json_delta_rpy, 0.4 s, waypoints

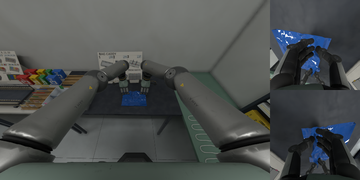R 664 -74 787, -15 13 -98, -99 1 16, 0, tips 0 -9 144, 23 11 147, 0 8 146, -23 10 147. L 663 81 786, -16 -14 -98, 99 -1 -16, 0, tips 0 9 144, 23 -11 147, 0 -8 146, -23 -10 147. Base. Head 0 49. Camera 135 0 1429, 66 0 -76, 0 -100 0

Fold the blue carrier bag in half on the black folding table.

{"right": {"position": {"x": 0.9, "y": 0.0, "z": -0.6}, "rotation": {"roll": 0.3, "pitch": -0.3, "yaw": -0.2}, "thumb": {"thumb_x": 0.0, "thumb_y": 1.1, "thumb_z": -0.1}, "index": {"index_x": 0.0, "index_y": 1.7, "index_z": 0.9}, "middle": {"middle_x": 0.0, "middle_y": -1.9, "middle_z": -1.3}, "ring": {"ring_x": 0.0, "ring_y": -0.5, "ring_z": 0.7}}, "left": {"position": {"x": -0.9, "y": -0.5, "z": -0.2}, "rotation": {"roll": -0.1, "pitch": 0.2, "yaw": 0.1}, "thumb": {"thumb_x": 0.0, "thumb_y": -1.3, "thumb_z": -0.4}, "index": {"index_x": 0.0, "index_y": -0.2, "index_z": -0.1}, "middle": {"middle_x": 0.0, "middle_y": 2.2, "middle_z": -1.0}, "ring": {"ring_x": 0.0, "ring_y": -0.1, "ring_z": -0.1}}, "base": {"forward": 0.0, "left": -0.1, "turn_left": 0.0}, "head": {"pan": 0.3, "tilt": 0.1}}
